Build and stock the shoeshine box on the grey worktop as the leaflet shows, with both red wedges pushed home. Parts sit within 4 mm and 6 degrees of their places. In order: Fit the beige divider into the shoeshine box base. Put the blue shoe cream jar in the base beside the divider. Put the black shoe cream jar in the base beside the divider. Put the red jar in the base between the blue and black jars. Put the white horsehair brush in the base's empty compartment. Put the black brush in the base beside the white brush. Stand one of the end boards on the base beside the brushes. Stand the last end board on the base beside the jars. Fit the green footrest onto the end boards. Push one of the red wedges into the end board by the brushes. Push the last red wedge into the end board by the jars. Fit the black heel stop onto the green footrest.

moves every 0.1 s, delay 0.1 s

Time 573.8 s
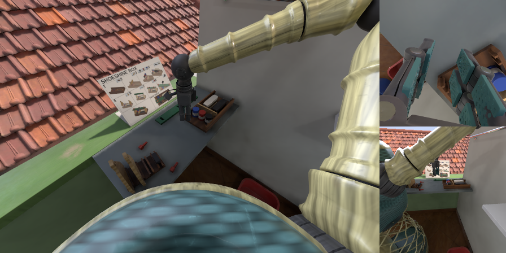C550 R491609359501600501506499600032e600506335

R462488462499518501500e462476496
R462488463499517501500e461476494
R461488463499517500500e459476492
R461489462500517500500e458476490
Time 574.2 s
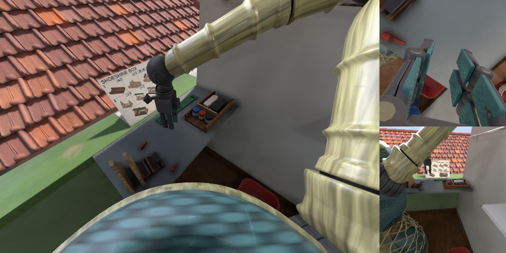C550 R474605343501600500533500595032e583494333

R461489462500517501500
R462489462499517501500
R462490462499517501500e457479483
R461491462500518501500e456480481
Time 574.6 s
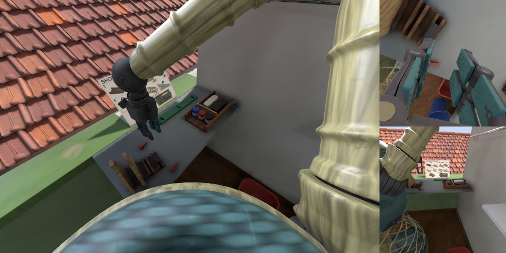C550 R457600326501600500556499583032e564483327

R461492462500517501500e456481479
R464494465499515501500e460484479
R470497471499513501500e465488481
R479501481500509501500e475494488
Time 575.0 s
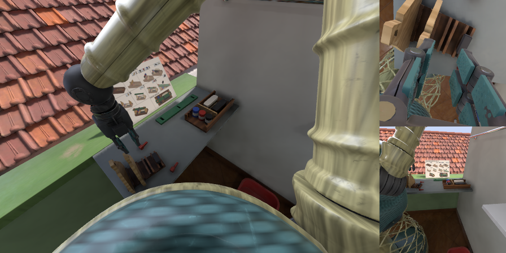C549 R442597310501600500575499566032e544475318

R488504489500506501500e485498494
Re494500499
R499501499
hold
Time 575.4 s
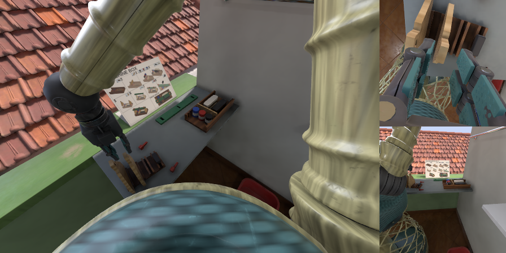C550 R437598306500600500580500560032e536473314

hold
hold
R500508500
R500516500
R500523500
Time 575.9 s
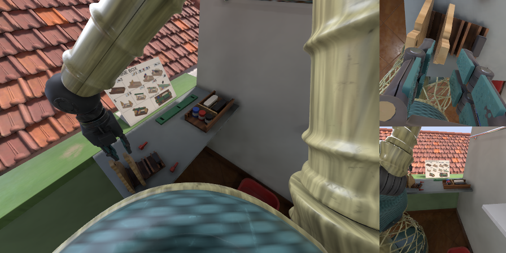C550 R437600306500600500580500560032e535473314

R499526500
R500527500e484509506
R500526500500500500500
R500525500
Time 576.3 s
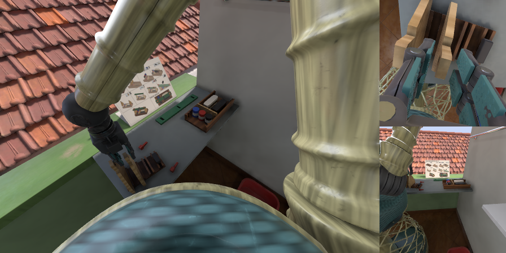C549 R437611306500600500580500560032e529476316

R500523500
R500517499
R500511500
R500505500
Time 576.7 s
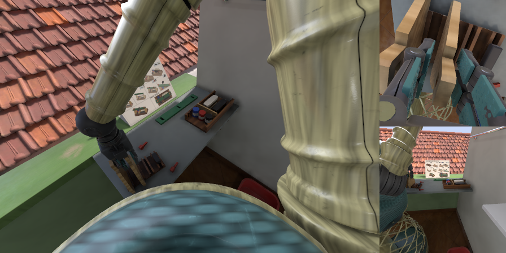C550 R437621306500600500580500560032e522478317

hold
hold
R500500500500500500474
hold
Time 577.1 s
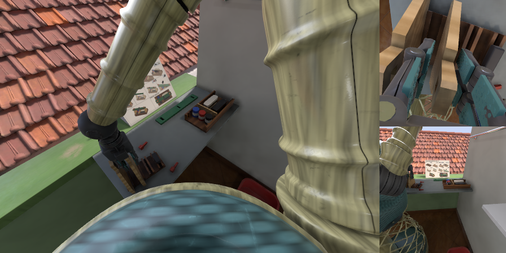C550 R437622306500600500580500560032e521479317

hold
hold
hold
hold
R500491500
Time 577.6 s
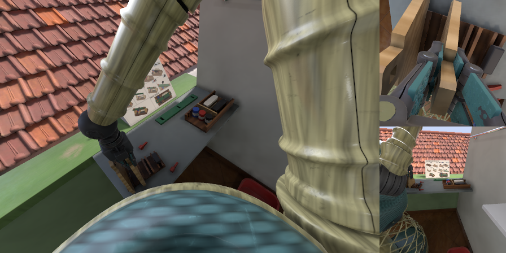C550 R437622306500600500580500560012e521479317

R501481501e515496501
R506470506e528494502
R513464513500499500500e538494503
R522468524
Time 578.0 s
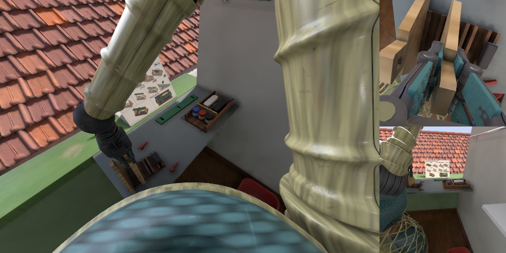C550 R438615307500600500580500560012e528477317

R529477534499499499500
R533485540499498499500
R535490541500498499500e545508512
R536494541500498499500e543510511
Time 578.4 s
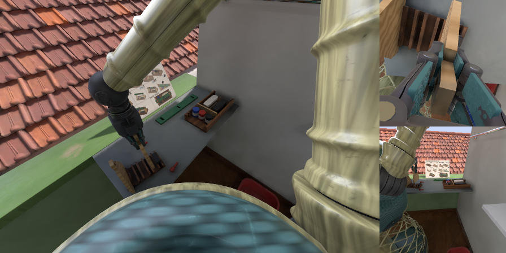C550 R449604320500600499578501562012e548477320

R536496541500498499500e540511509
R535498542500498499500e539512508
R536499542e537512507
R536499542501498499500e536512506
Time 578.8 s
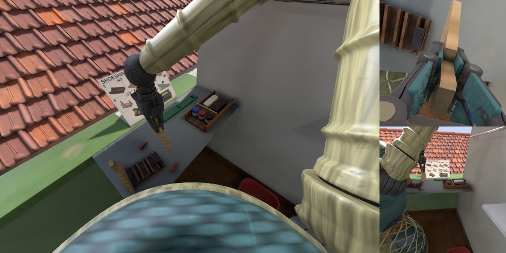C550 R465601338501600498576501565012e567482325

R536498542501498499500e534513505
R536498542500498499500
R535499541
R535499542500498499500e528514503
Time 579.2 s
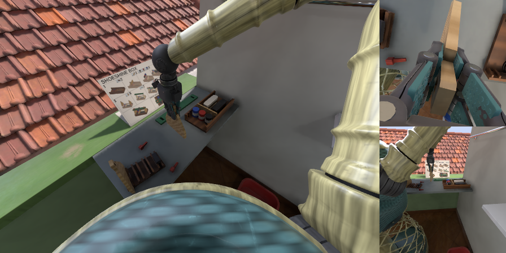C550 R481601357501600498574500567012e583488327

R535498542e527515503
R536499542501498499500e525514502
R535499541500498499500e522514502
R535498541500498499500e520514502
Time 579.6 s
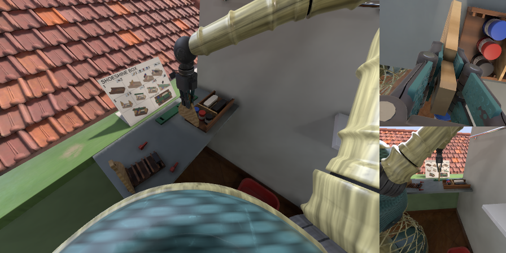C550 R497600375502600498572500569012e596495328

R535498542e518514502
R536498542501498499500e516514503
R536498542e514514503
R535498541500498499500e512513504
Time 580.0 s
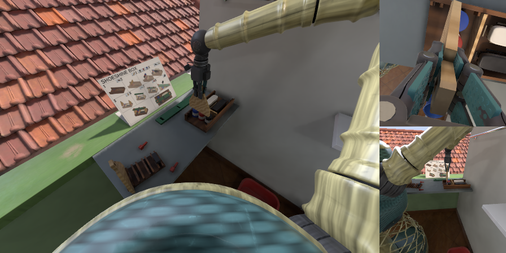C550 R513600393502600497570500571012e604501329

R534499541e509514505
R535498542500498499500e507513506
R535498542e506514506
R535499541501498499500
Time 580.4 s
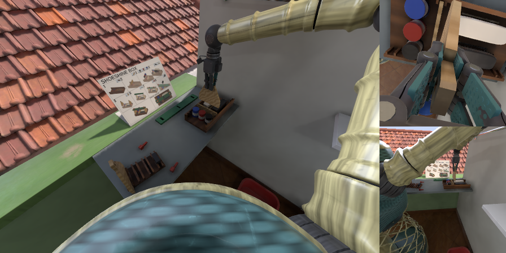C550 R529599411503600496568501573012e609508331

R535500541501498499500
R534501542500498499500
R533503541500498499500e498518512
R528507534
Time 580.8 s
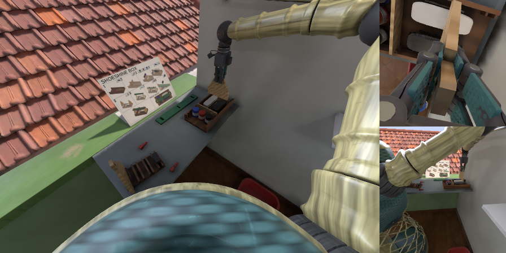C550 R545599429503600496566501575012e610514335

R523509527501499500500
R515508519
R508506512501499499500
R504505507
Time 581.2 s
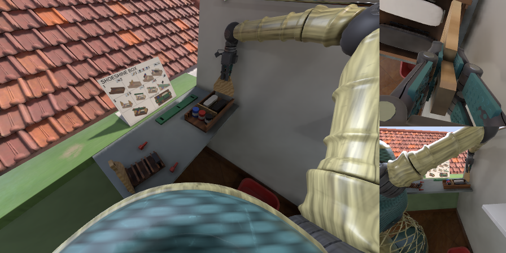C550 R556603442503600496565501576012e609521339

R502506504
R501506502
R501505502
hold
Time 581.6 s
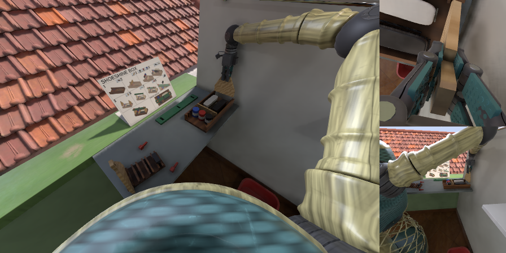C550 R557606444504600497564500577012e608523341

hold
hold
hold
hold
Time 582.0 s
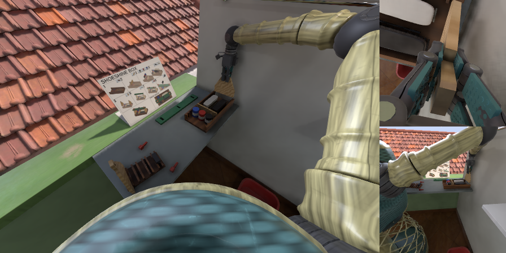C550 R558606444504600497564500577012e608523341

R500500500
R500502499
R500503499500500501500
R500504499
R500504500
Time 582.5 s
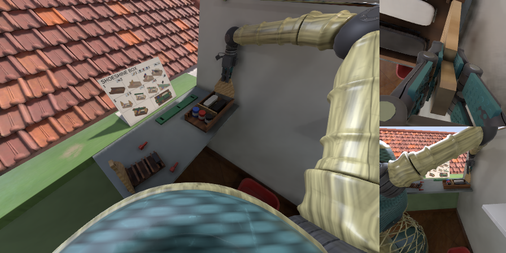C550 R558607444504600497564500577012e609523341

R499504500
R498503500
R498502500
R498501500e502505501
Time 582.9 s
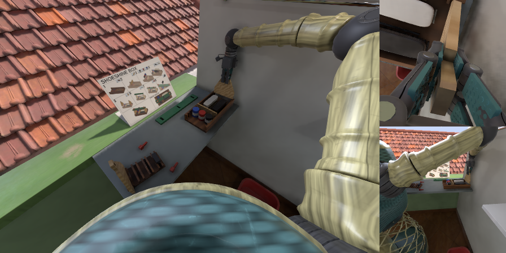C550 R558610444503600497564500577012e609524341

R500502500501500501500e505505500
R501503499501500502500
R502503498501500502500
R501503498502500501500
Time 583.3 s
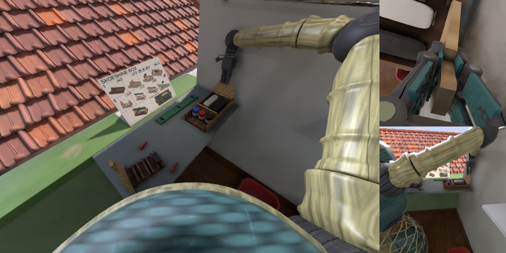C550 R558611444502600498564501577012e610526341

R501503498501500501500
R501504498501500501500
R501505499
R500504499
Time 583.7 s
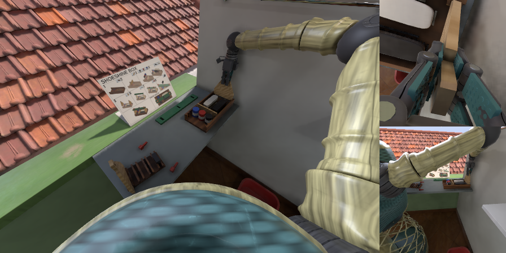C550 R558613444500600499564500577012e613526340

R500504499
R499504499
R499505499
R499505500
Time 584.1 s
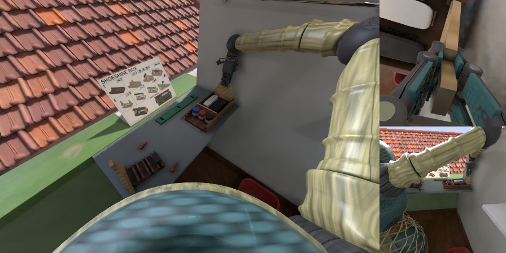C550 R559615443500600500564500577012e613527340

R500504500
R500504499
R499504499
R499504500
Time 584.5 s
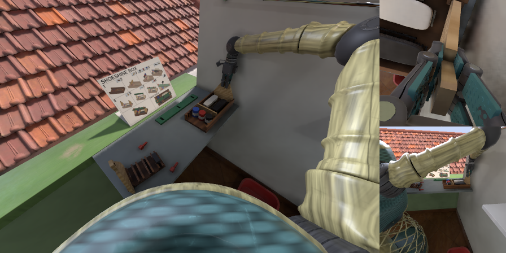C550 R559617443500600500564500577012e613528341

R500504500
R500504500
R499502499
hold
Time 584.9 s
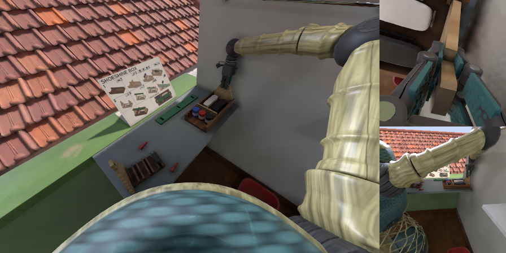C550 R559620444500600500564500577012e613529341

hold
hold
R500501500500500500516
hold
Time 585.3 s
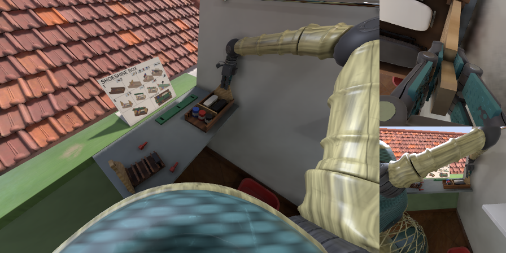C550 R559620443500600500564500577012e613528341

R499500500
hold
hold
hold
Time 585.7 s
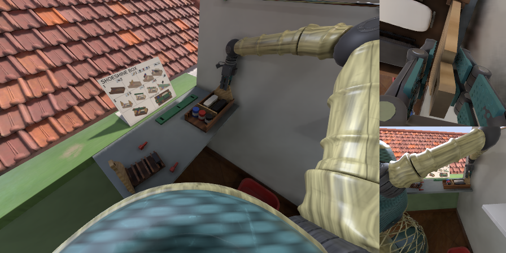C550 R558620444500600500564500577028e613529341

hold
hold
hold
hold
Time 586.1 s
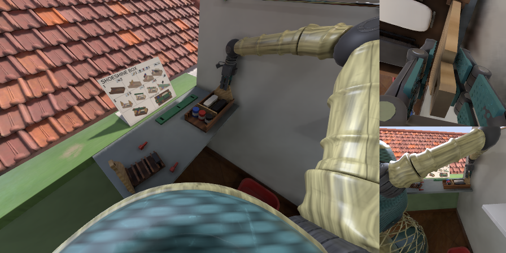C550 R558620444500600500564500577028e613529341

hold
R500491500
R500481499e502495497
R499474499e502493496
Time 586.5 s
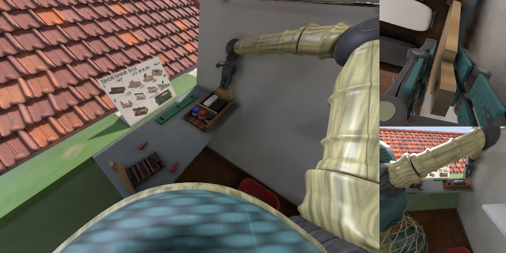C550 R559619443500600500564500577028e613528341

R499472499
R499471500
R499472499
R494474494
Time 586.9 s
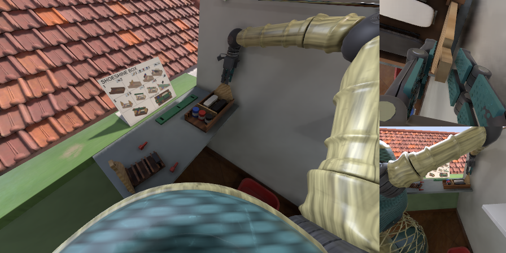C550 R558607443500600500564500577028e613524339

R487477486e502489493
R476482475499501500500
R468489465
R464492461500502500500
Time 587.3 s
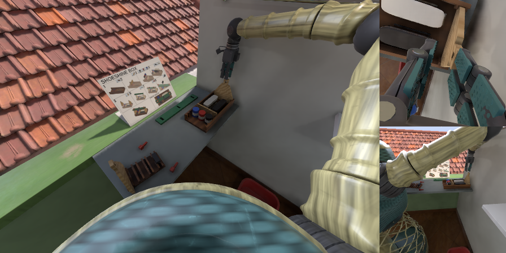C550 R553597437500600500565500576028e613518335

R463495459500502500504e501484489
R463498459500502501500
R464499460499502501500
R464499460
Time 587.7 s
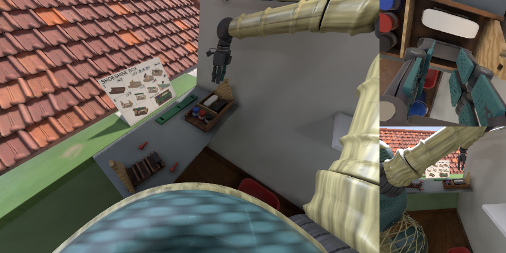C550 R537595420500600501567500574032e613510330

R463499460499501500500e492487495
R463499460500502500500e491488496
R463500460500502501500e489487496
R463499460499502501500e486486497
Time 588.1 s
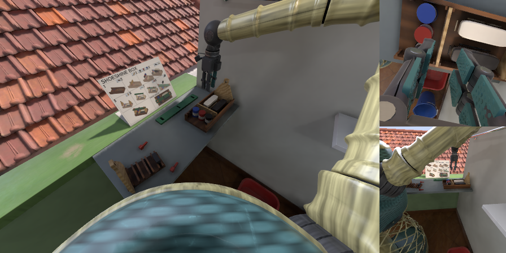C550 R521595402500600500569499573032e610503327

R463499460499502500500e484486498
R463500460e482486498
R462499460500501501500e480485498
R463499460499502501500e478485498
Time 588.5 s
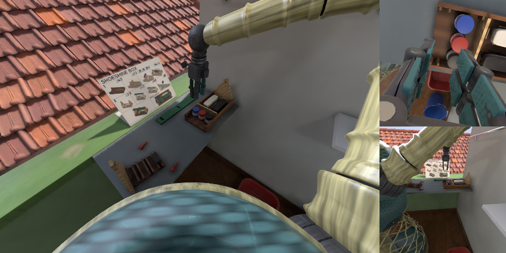C550 R505595384500600500571500571032e602496326

R463499460499502500500e476485498
R463499460500502500500e474486498
R463499460500502501500
R463500460
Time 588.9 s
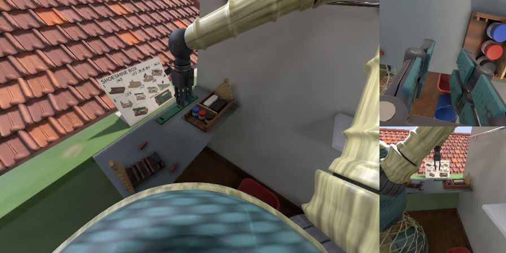C550 R489594367500600501573499569032e591489325

R463499460499501501500e469486497
R463499460499502500500e469488497
R463499460e467488496
R463499460500502501500e465487494
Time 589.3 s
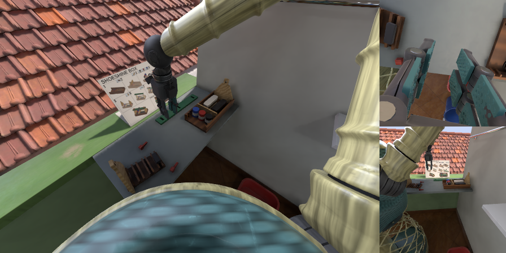C550 R473594349500600500575500567032e577482323

R463499460500502501500e464487493
R464499459e463489492
R463499460499501501500e463490491
R463499460499502501500e461491490
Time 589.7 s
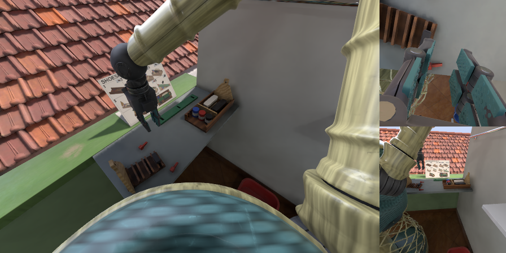C550 R457594331500600501576499565032e561476320

R463500460499502500500e460492489
R463501460500502500500e460493488
R463502461500502501500
R465504462
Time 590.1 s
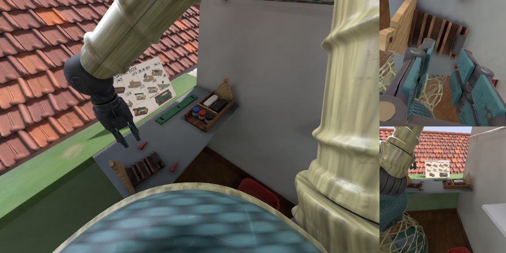C550 R441594314501600500578499562032e543472314

R469507466499501501500
R478509476
R487509487
R495505496
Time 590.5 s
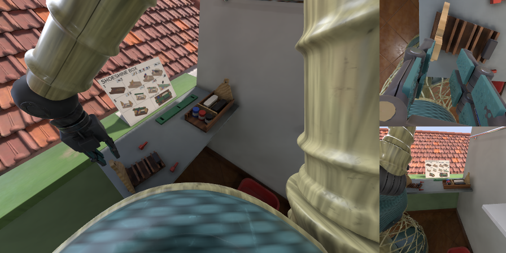C549 R428597300501600500579499561032e527471308

hold
hold
hold
R500508500500501500500e496503503
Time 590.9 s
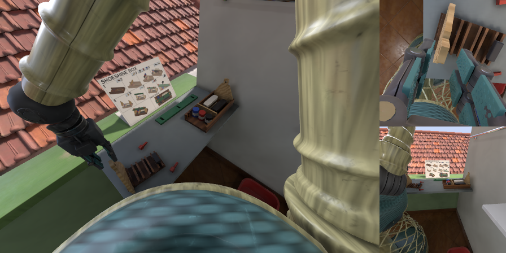C550 R427599298500600500579500561032e525471308

R500517501e490506504
R499523501e486507504
R499526500e485507503
R500527499e483507502
